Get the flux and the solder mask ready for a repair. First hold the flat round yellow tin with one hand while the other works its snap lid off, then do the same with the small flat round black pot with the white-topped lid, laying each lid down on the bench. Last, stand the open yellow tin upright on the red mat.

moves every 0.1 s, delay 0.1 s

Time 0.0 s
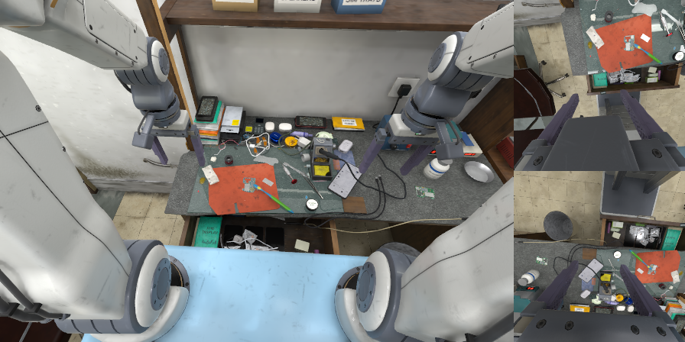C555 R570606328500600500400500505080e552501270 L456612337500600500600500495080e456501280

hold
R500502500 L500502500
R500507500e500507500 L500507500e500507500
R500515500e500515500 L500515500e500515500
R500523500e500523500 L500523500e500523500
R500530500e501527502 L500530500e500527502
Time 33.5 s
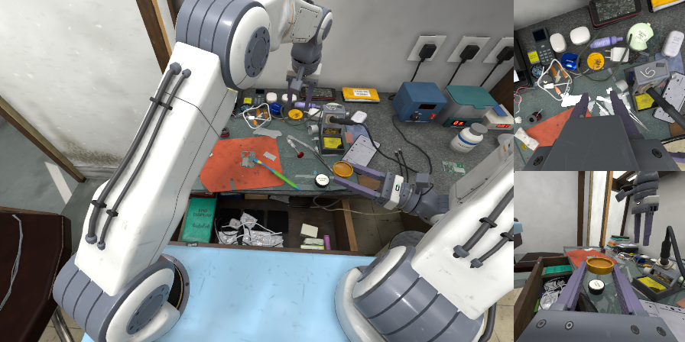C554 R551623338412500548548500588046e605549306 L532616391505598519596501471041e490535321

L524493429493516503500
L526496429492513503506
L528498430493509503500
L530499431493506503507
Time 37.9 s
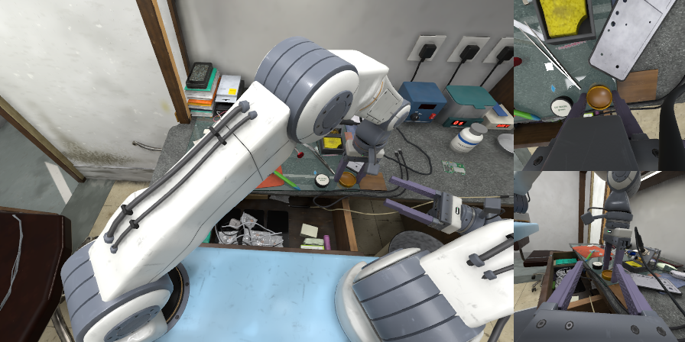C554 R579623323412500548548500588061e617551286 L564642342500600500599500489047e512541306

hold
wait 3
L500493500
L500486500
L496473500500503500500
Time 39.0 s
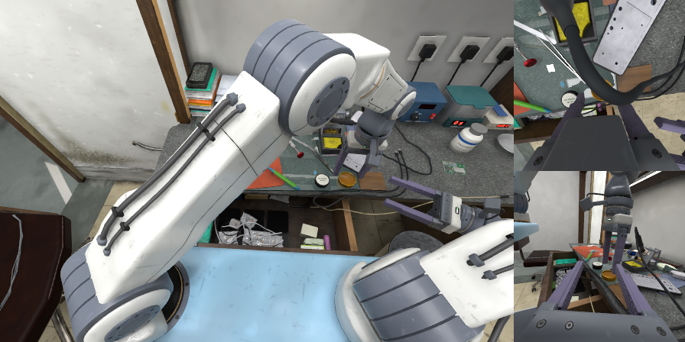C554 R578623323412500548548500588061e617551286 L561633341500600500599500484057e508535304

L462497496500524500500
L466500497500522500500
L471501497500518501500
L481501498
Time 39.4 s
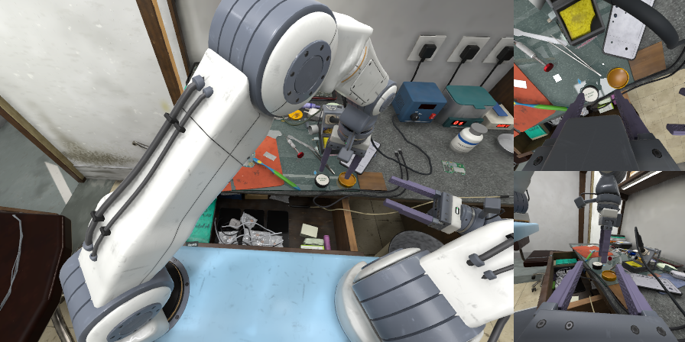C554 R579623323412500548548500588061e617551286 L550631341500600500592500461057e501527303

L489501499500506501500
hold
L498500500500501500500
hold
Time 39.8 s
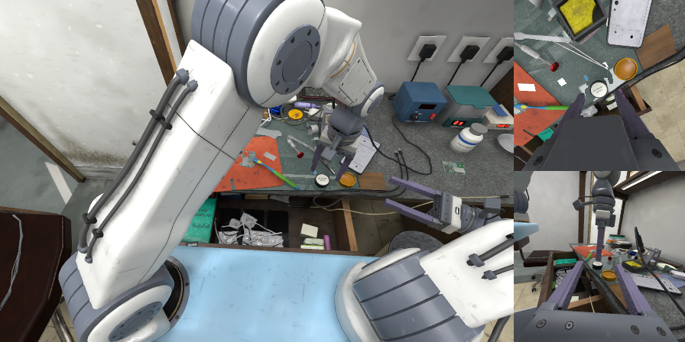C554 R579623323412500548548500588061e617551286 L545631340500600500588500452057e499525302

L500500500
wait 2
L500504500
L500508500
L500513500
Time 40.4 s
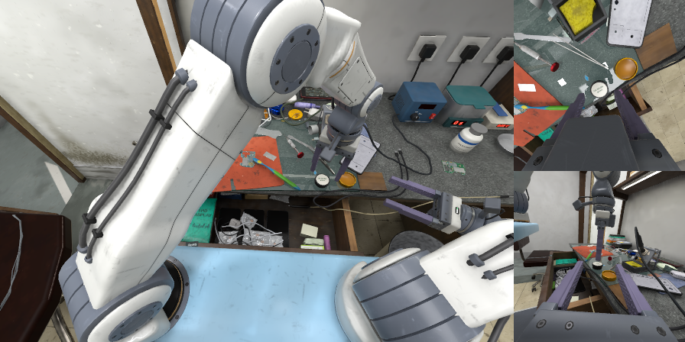C554 R578623323412500548548500588061e617551286 L545631340500600500587500451057e499525302

L500517500
L500518500
L500517500
L500514500
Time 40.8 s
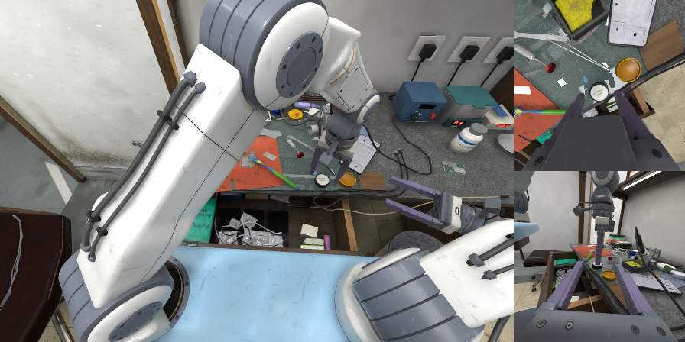C554 R579623323412500548548500588061e617551286 L545636340500600500587500451057e501527303

L500510500
L500506500
hold
hold
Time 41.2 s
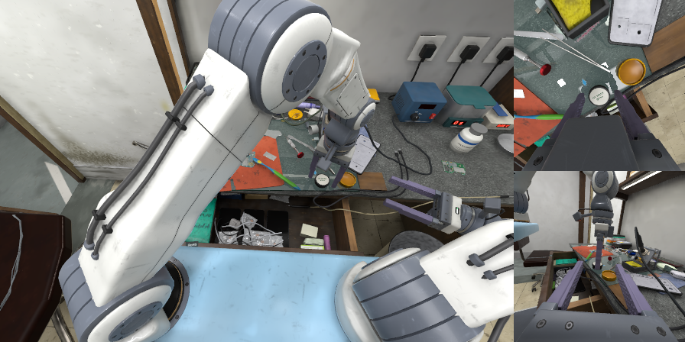C554 R579623323412500548548500588061e617551286 L545640340500600500587500451057e502529305

hold
L500500500500500500475
hold
hold
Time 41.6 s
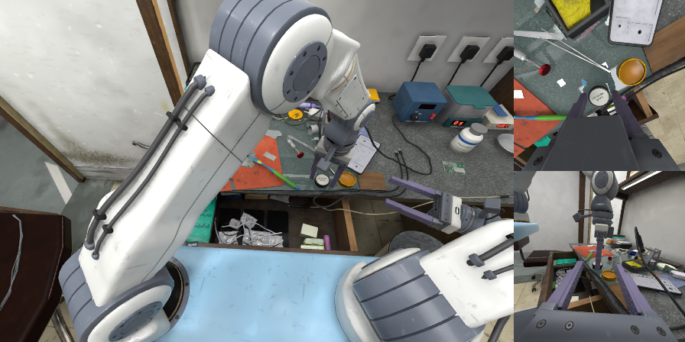C554 R578623323412500548548500588061e617551286 L545640340500600500587500451042e502529305

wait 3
L500494500
L500486499
L503474498
L507465496
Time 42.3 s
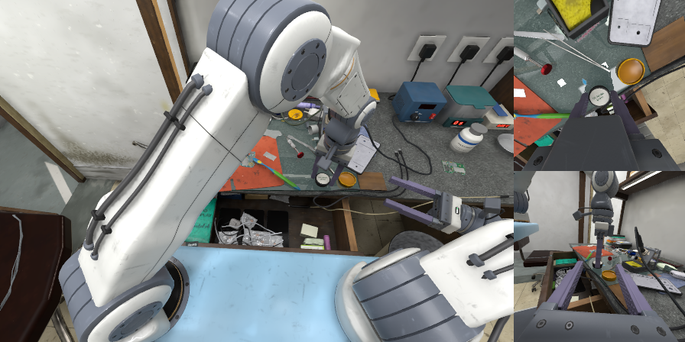C554 R578623323412500548548500588061e617551286 L545638340500600500587500451042e501529304

L513460493
L518460491
L519466490
L517474491
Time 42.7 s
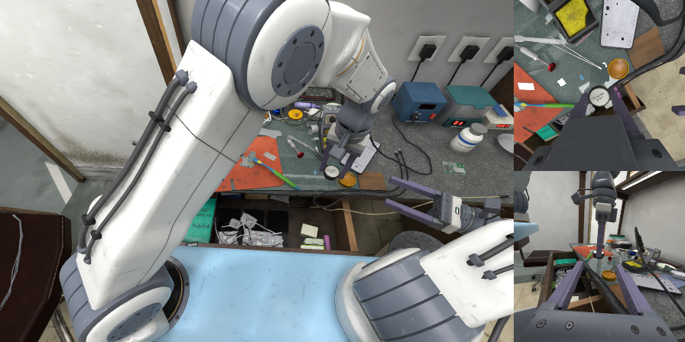C554 R579623323412500548548500588061e617551286 L549626338500600500587500451042e500525301

L511484494
L506491496
hold
hold
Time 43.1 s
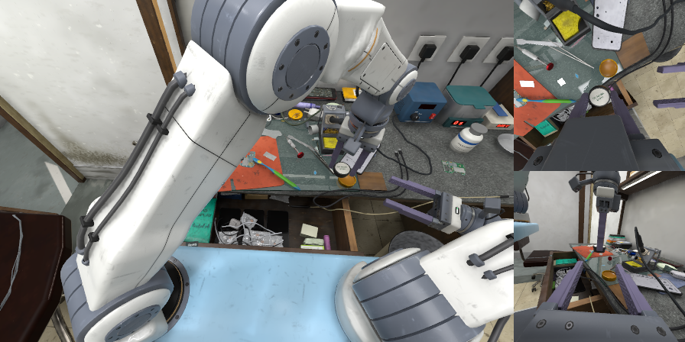C554 R578623323412500548548500588061e617551286 L553621336500600500587500451042e500524298

hold
hold
R491500504
R481500510
R466500517
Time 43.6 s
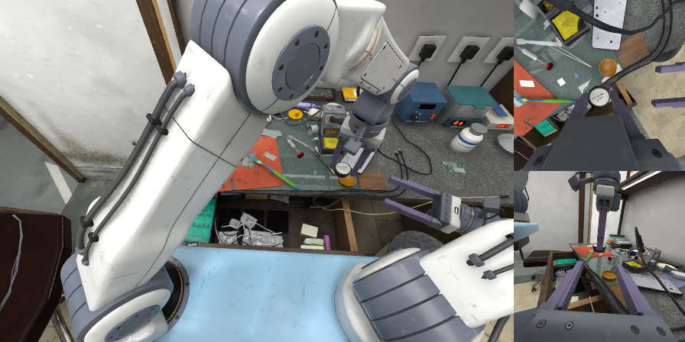C554 R577623323412500548548500588061e617551286 L553620336500600500587500451042e500523298

R456500523
R450500525
R450500525
R455500523
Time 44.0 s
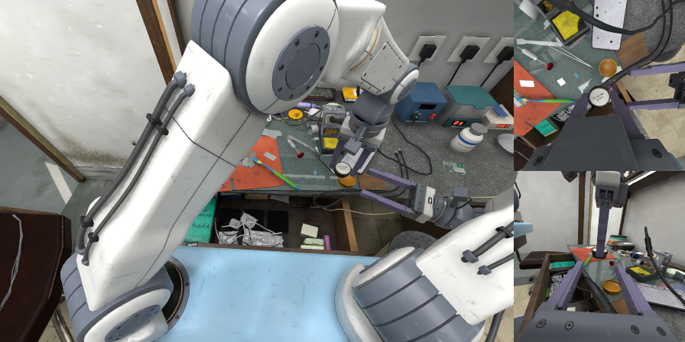C554 R564623330412500548548500588061e613550294 L553620336500600500587500451042e500523298

R462500519 L500500500
R471500515
R479500511
R487500507
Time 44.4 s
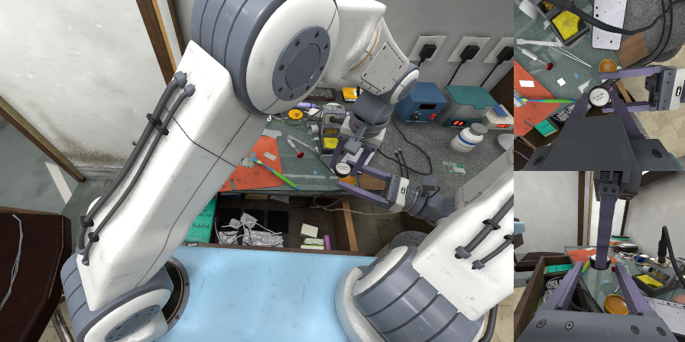C554 R553623336412500548548500588061e607549303 L553621336500600500587500451042e500523298

hold
R498500501
hold
R500500500500500500466
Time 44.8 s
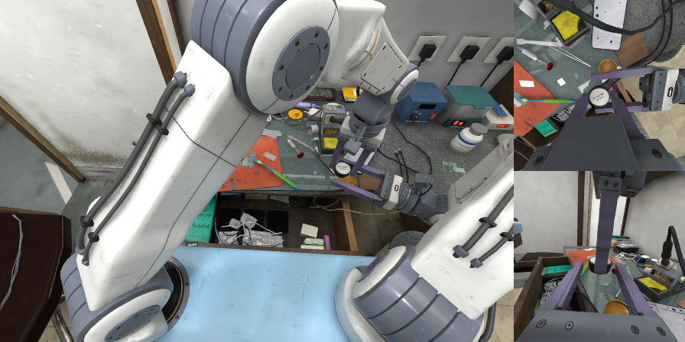C554 R550623338412500548548500588061e605549306 L553621336500600500587500451042e500524298

hold
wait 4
L500499500
L500497500
L500495500
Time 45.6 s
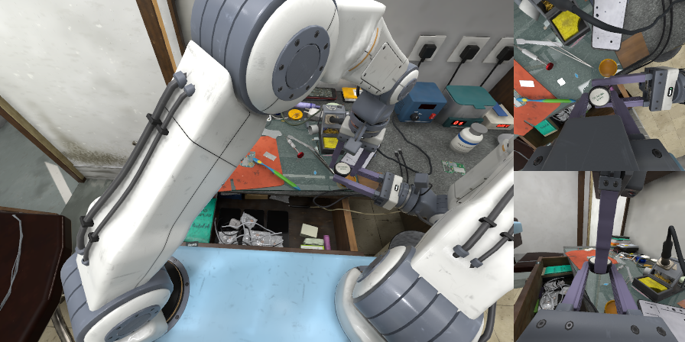C554 R551623338412500548548500588036e605549306 L553621336500600500587500451042e500524298

L500492500
L500488500
L500487500
L500487500
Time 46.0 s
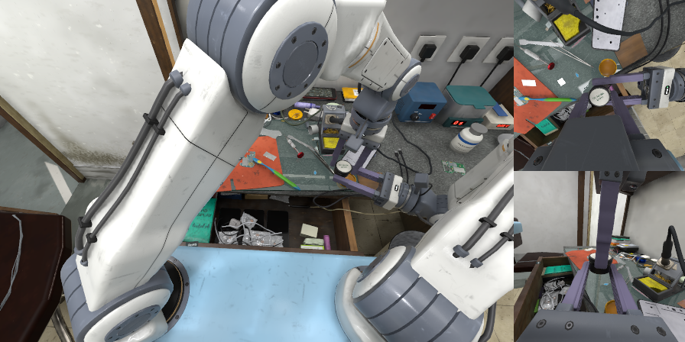C554 R551623338412500548548500588036e605549306 L553618336500600500587500451042e499523298

L500488500
L500492500
hold
hold
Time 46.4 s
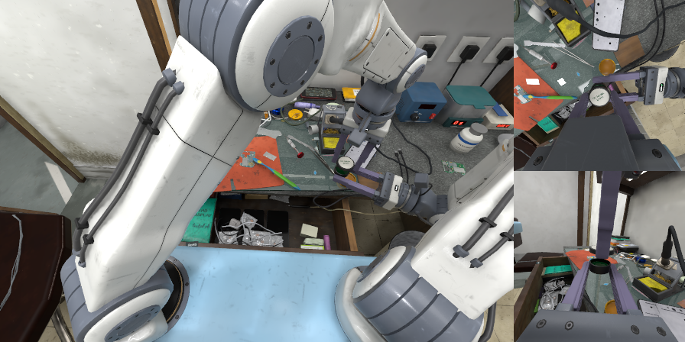C554 R551623338412500548548500588036e605549306 L553615336500600500587500451042e498522297

hold
L495500508
L489501518
L480505532
L474510542
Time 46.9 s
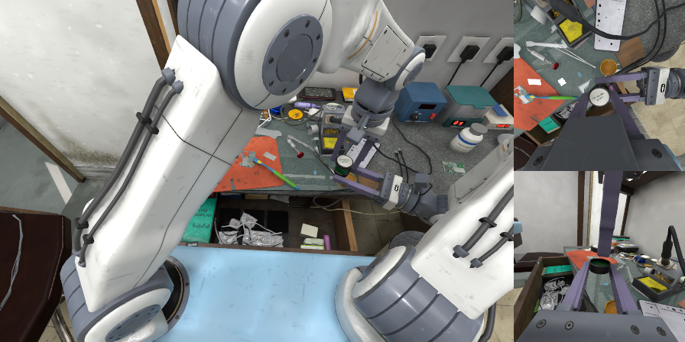C554 R550623338412500548548500588036e605549306 L552615338500600500587500451042e498522298

L473519544
L475529540
L482540528
L489546517
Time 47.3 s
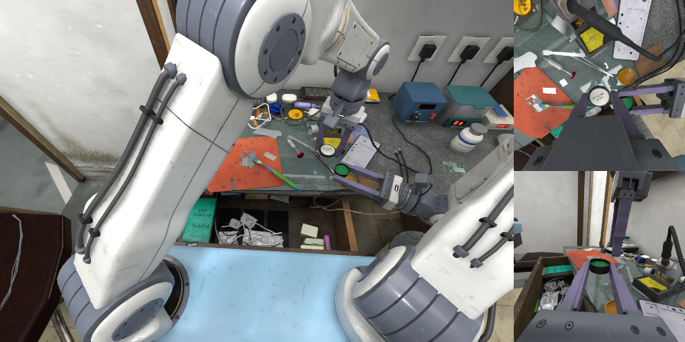C554 R551623338412500548548500588036e605549306 L544619351500600499587500451042e496525305

L494548508
L497546503
L499538501
L500529500
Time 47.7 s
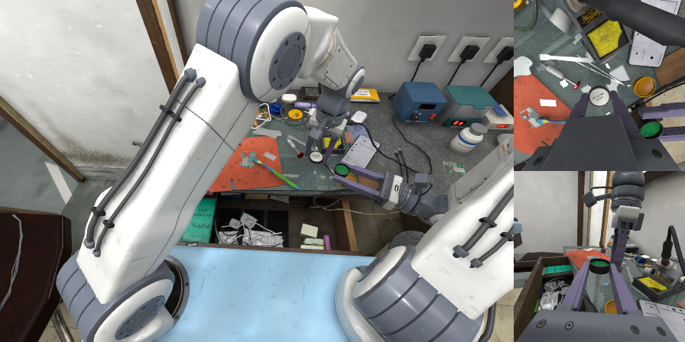C554 R551623338412500548548500588036e605549306 L542634355500600500587500451042e498531311

L500519500
L500513500
hold
L500503500500500500510
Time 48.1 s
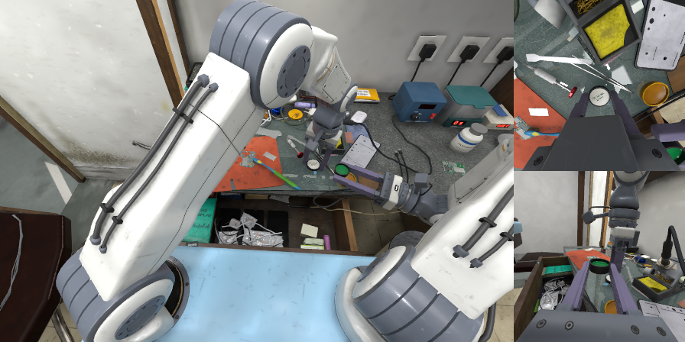C554 R551623338412500548548500588036e605549306 L542641355500600500587500451042e500535313

L500501500500500500508
hold
hold
hold
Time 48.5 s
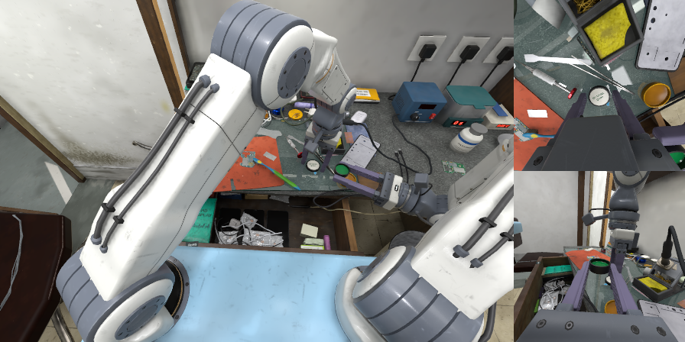C554 R551623338412500548548500588036e605549306 L542642355500600500587500451050e500535313

hold
L500496500
L500489500
L500475500
L500460500
L501447498
L503441495
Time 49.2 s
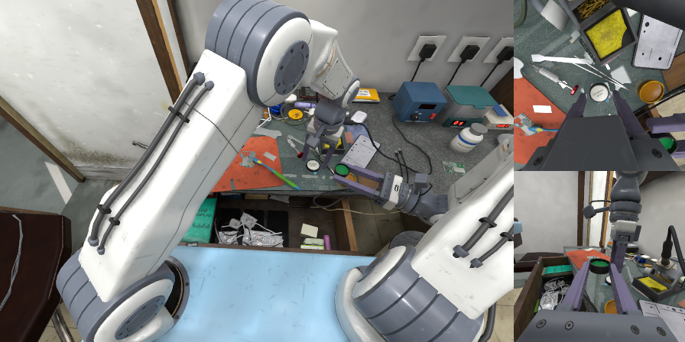C554 R551623338412500548548500588036e605549306 L542636355500600500587500451050e499532311

L508443486
L515450476500500500503
L522466463
L527482456500500500504
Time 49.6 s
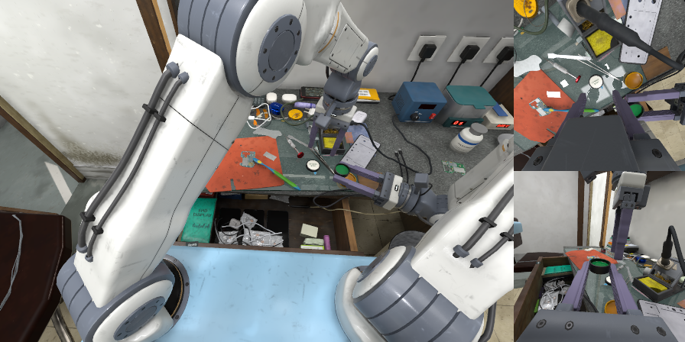C554 R551623338412500548548500588036e605549306 L544619352500600500587500451050e496525305

L526499457
L522510465
L514517478
L507520488
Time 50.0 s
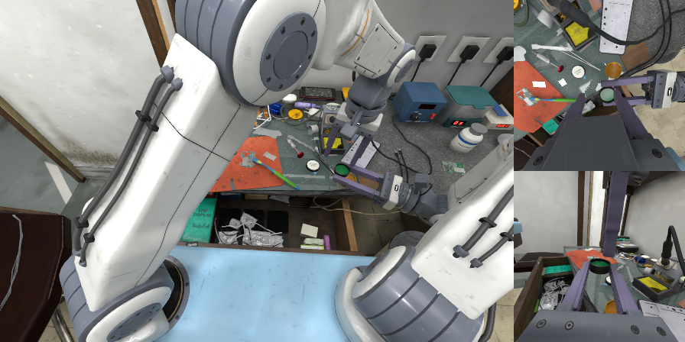C554 R550623338412500548548500588036e605549306 L551616339500600501587500451054e498522298

L503518495
L501514499
L500509500
hold
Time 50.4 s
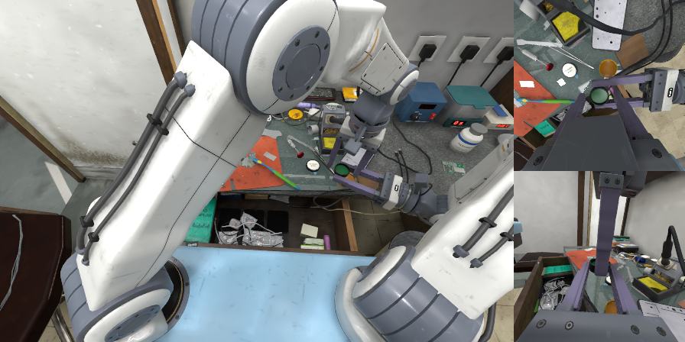C554 R551623338412500548548500588036e605549306 L553621336500600500587500451054e500524298

hold
hold
L500500500500500500474
hold
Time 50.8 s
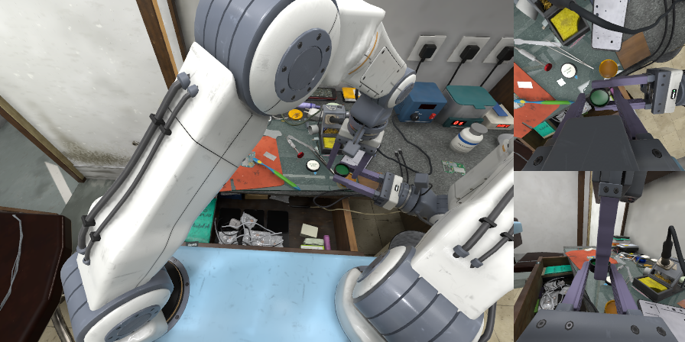C554 R551623338412500548548500588036e605549306 L553622336500600500587500451054e500524299

hold
hold
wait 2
R500500500500500500516
hold
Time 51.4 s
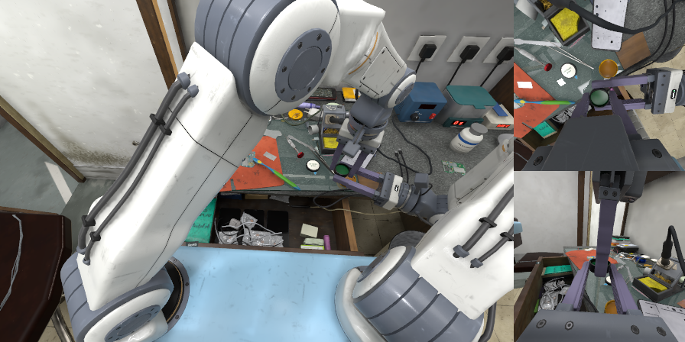C554 R551623338412500548548500588036e605549306 L553622336500600500587500451037e500524299

hold
hold
R505499497 L500500500
R514499492 L499501500
R528499485 L497505501
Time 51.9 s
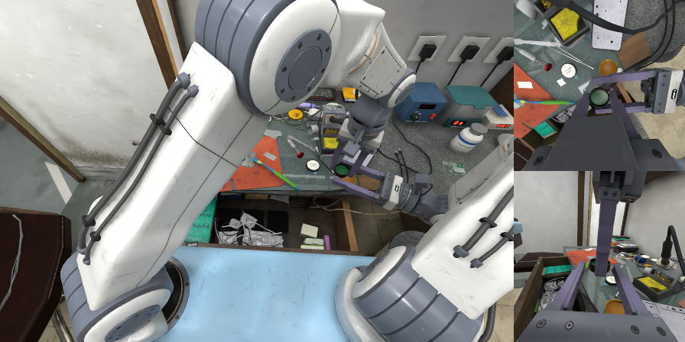C554 R551623337412500548548500588052e605549306 L553622336500600500587500451037e501524299

R543498477 L492512504
R554494471 L487520506
R560488467 L483527508
R561481467 L482532508
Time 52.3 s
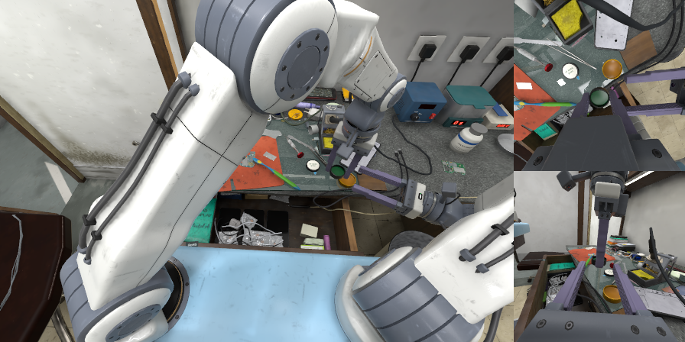C554 R564622330413500549549500587052e611549297 L551626338500600500587500451037e500525300

R559474468 L484535508
R552472471 L488533506
R543473476 L492529504
R530480483 L496522502
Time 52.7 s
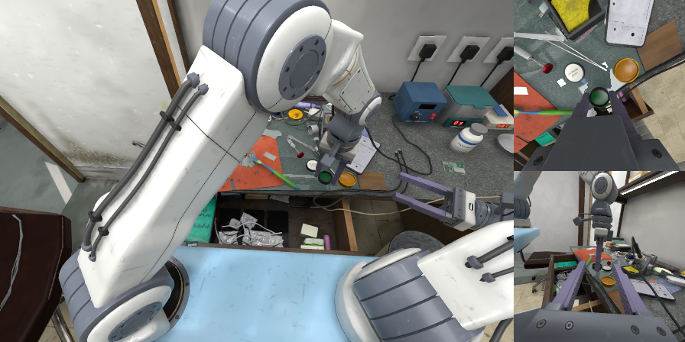C554 R582615320413501549549500587052e615545283 L546637340500600500587500451037e501527303

R517488490 L498515501
L499509500
hold
L500502500500500500510
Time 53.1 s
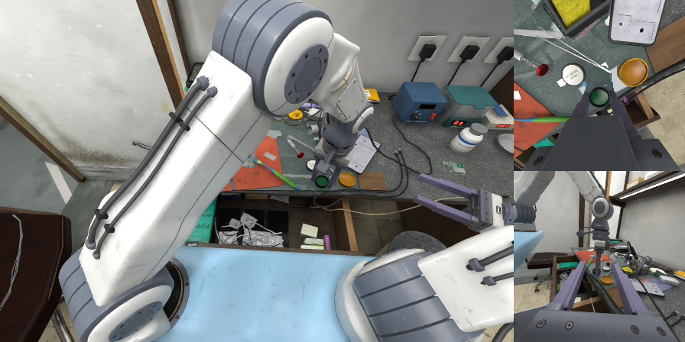C554 R588611317412500548548500588052e615543278 L545642340500600500587500451037e502530305

hold
hold
hold
L500499500
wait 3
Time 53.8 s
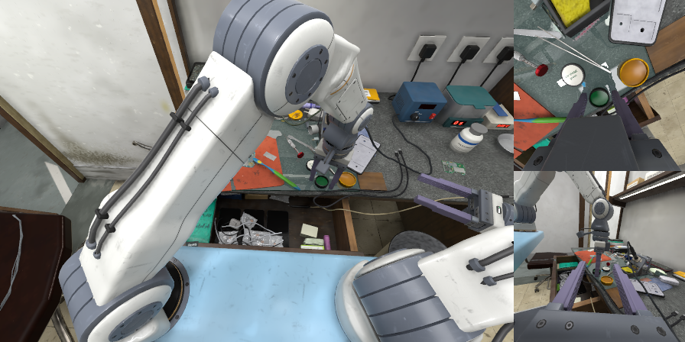C554 R588611317412500548548500588052e615543278 L545642340500600500587500451047e503530305

L500494500
L501487500500499500503
L505475500500497500500
L511468501500493500506
L520472502500487500500
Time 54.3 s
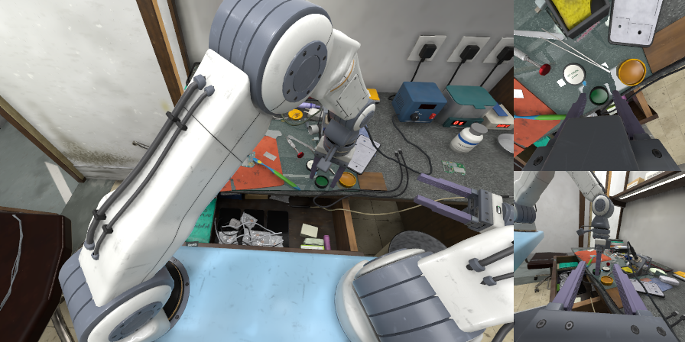C554 R588611317412500548548500588052e615543278 L546639340500600500588500452050e502529304

L529481503500481500505
L535492503500477500500
L538499503500476500503
L534502503500479500500
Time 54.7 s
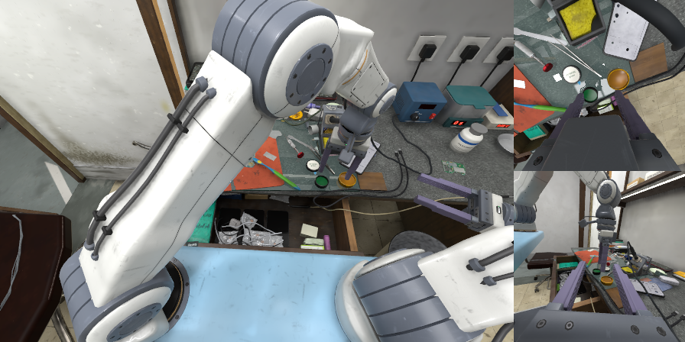C554 R588611317412500548548500588052e615543278 L553632341500600500595500468059e504529303

L528502502500483500500
L518501501500489500500
L510500501
hold
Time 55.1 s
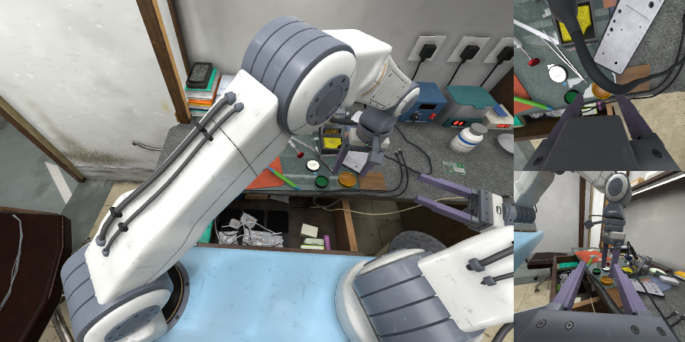C554 R588611317412500548548500588052e615543278 L563632342499600500599501487062e509536304

hold
hold
hold
L500504500
L500509500500500500497
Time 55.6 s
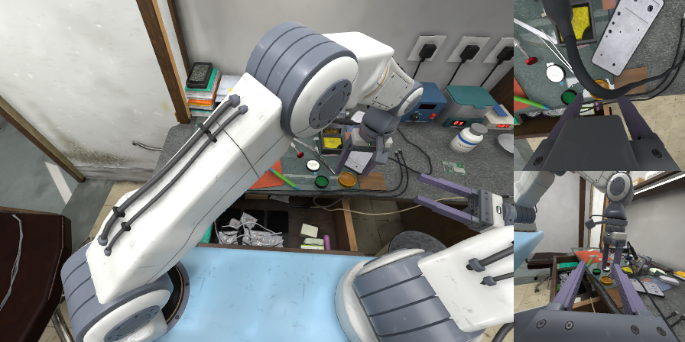C554 R588611317412500548548500588052e615543278 L564632342500600500599500489062e510537304

L500515500
L500519500
L500519500
L500518499
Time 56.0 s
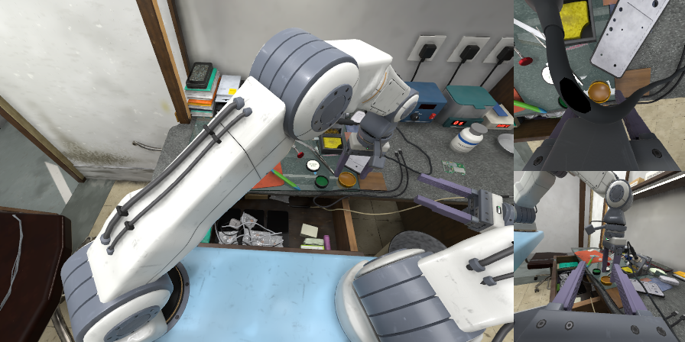C554 R588611317412500548548500588052e615543278 L564637342499600500599501490059e511538305

L500515499
L500511500
L500507500
hold
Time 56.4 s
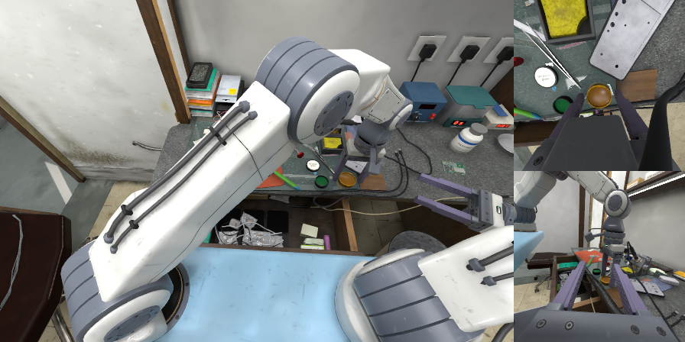C554 R588611317412500548548500588052e615543278 L564641342499600500599501490059e512541305

L500501500
hold
L500500500500500500479
hold
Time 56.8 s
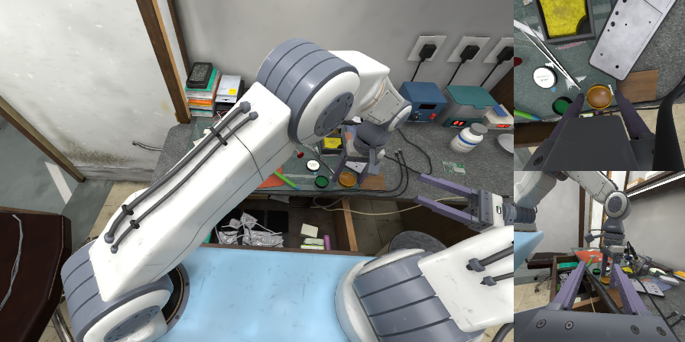C554 R588611317412500548548500588052e615543278 L564642342499600500599501490059e512541305

hold
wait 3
L500494500
L499487500
L496473500
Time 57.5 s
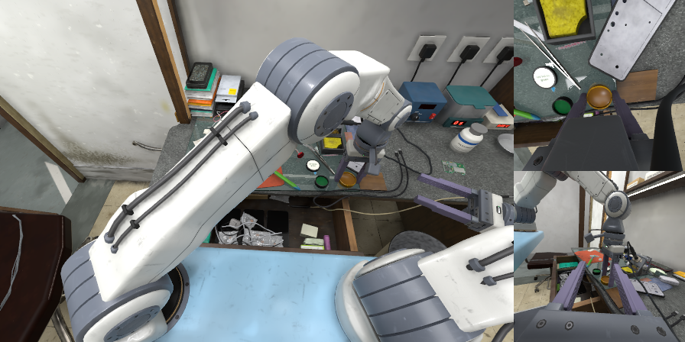C554 R588611317412500548548500588052e615543278 L564641342499600500599501490047e512541305

R500499500 L489463500
L473463501
L456470502
L441482502
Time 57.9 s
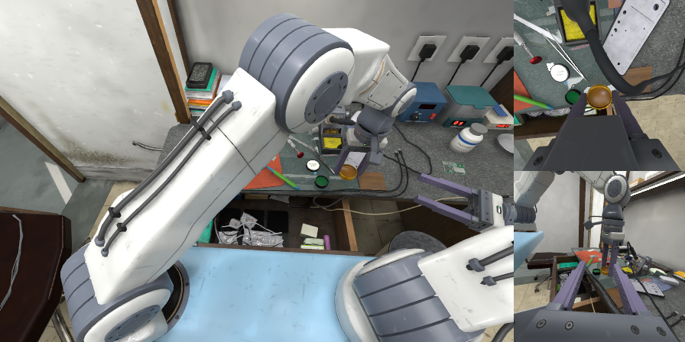C554 R588611317412500548548500588052e615543278 L559631342500600500599500489047e508535304

R500500500 L433491502
L429497502
L428499502
L428499502
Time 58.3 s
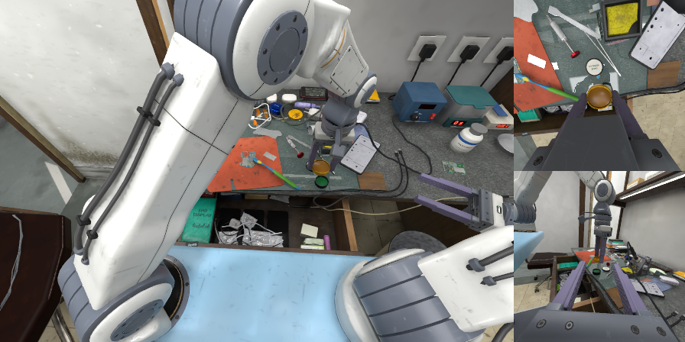C554 R588611317412500548548500588052e615543278 L539628343500600500599500490047e496523302

L428499501
L428500501
L428501501
L432505502
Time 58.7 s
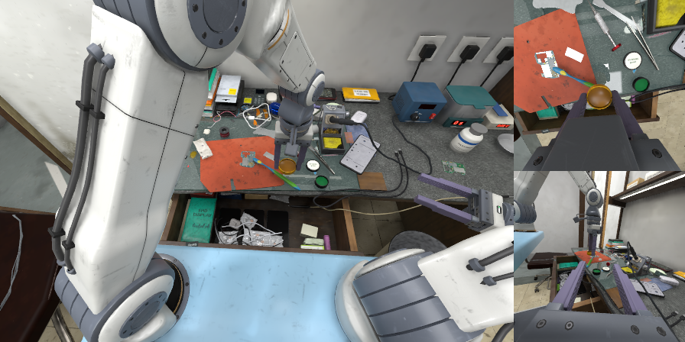C554 R588611317412500548548500588052e615543278 L517628344500600500599500490047e484516301

L438510502
L453520501
L468529500
L483532500
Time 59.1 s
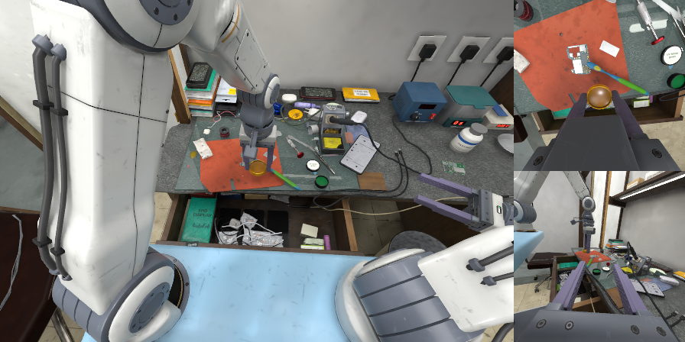C554 R588611317412500548548500588052e615543278 L499631345500600500599500490047e475513302

L492529500
L497521500
L499514500
hold
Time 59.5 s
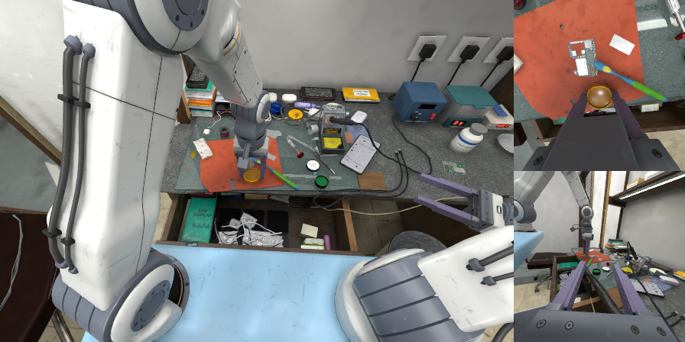C554 R588611317412500548548500588052e615543278 L496640345499600500599501490047e476516307

L500503500500500500513
hold
hold
hold
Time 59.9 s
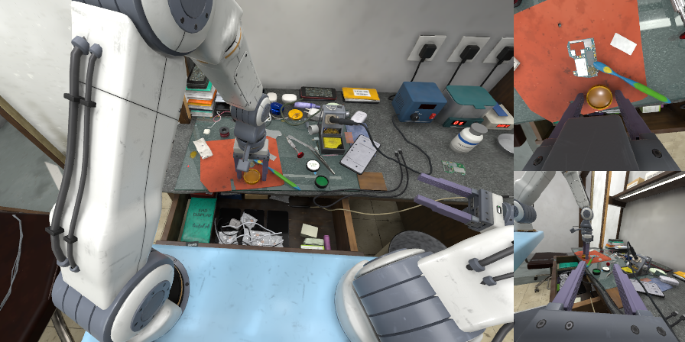C554 R588611317412500548548500588052e615543278 L496641345499600500599501490060e477517308

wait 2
L500495500
L500488500
L500475499
L500462498500500499507
L500449494
